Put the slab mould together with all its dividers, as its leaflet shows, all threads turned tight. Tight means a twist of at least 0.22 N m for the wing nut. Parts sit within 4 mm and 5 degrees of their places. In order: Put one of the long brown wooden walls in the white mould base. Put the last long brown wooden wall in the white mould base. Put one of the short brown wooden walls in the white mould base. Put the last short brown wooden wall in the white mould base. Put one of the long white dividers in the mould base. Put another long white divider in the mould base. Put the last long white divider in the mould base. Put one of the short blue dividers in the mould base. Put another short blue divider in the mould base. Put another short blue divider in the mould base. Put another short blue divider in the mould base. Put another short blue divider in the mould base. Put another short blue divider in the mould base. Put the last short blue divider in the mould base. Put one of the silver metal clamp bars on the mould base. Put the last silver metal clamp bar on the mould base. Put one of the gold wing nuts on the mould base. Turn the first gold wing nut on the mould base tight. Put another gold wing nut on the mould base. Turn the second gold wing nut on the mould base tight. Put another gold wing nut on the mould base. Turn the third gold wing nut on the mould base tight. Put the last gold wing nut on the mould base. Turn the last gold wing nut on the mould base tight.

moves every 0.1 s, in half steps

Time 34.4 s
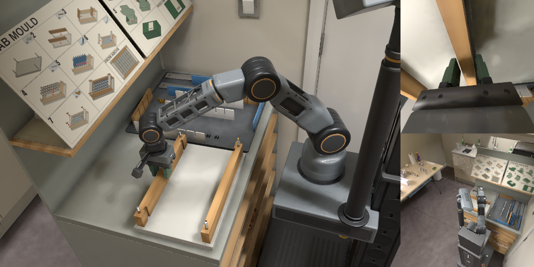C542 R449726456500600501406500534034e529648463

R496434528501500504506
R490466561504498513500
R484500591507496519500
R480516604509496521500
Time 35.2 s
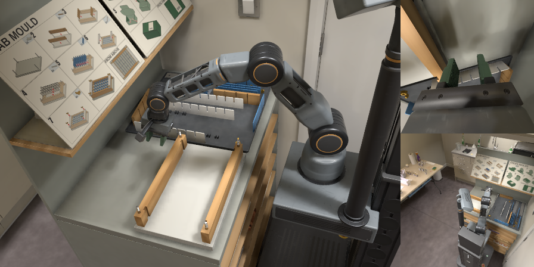C542 R442721492476597509408474529040e534645475

R468508603506498517500
R468506603506498515500
R466504600504498513500
R462504600504496513500
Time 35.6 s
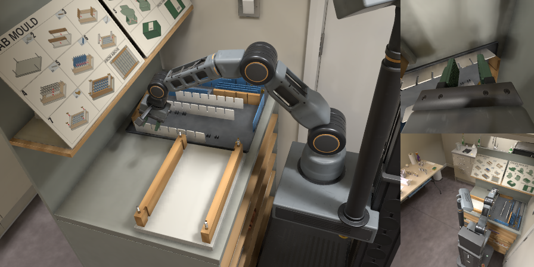C542 R435723514465593512411463526040e530650484

R460504600504498513500
R460502600502498512500
R458500599502498512500
R458500597502498512500
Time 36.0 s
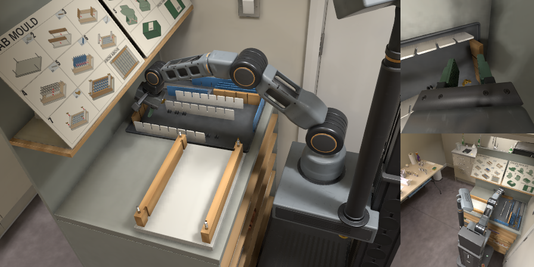C542 R426723537457589513414455524040e523661495

R459500595502498512500
R467502580503498508500
R476502559503498506500
R486500530
